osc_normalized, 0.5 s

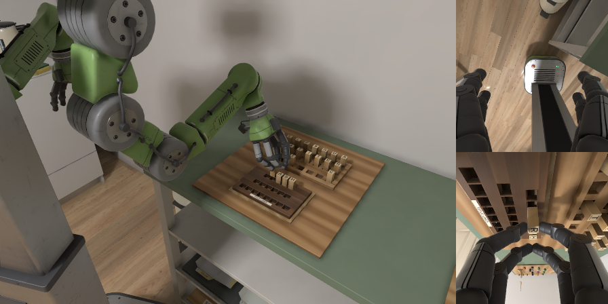R 347 -469 88, -20 -44 -87, 91 -42 0, 12, tips 18 -12 147, 18 16 146, -18 6 146, -18 -6 146. L 359 148 192, 0 0 -100, 0 -100 0, 126, tips 18 74 147, 18 -74 147, -18 -74 147, -18 74 147. Base. Camera -405 -518 665, 79 21 -58, 24 -97 -2

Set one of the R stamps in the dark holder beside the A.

[-0.004, 0.002, -0.022, 0.000, 0.000, 0.000, 1.00, 0.000, 0.000, 0.000, 0.000, 0.000, 0.000, 0.000, 0.000, 0.000, 0.000, 0.000, 0.000, 0.001, -0.002, 0.000, 0.000, 0.000, 0.000, -1.00, 0.000, 0.000, 0.000, 0.000, 0.000, 0.000, 0.000, 0.000, 0.000, 0.000, 0.000, 0.000, 0.000, 0.000, 0.000]
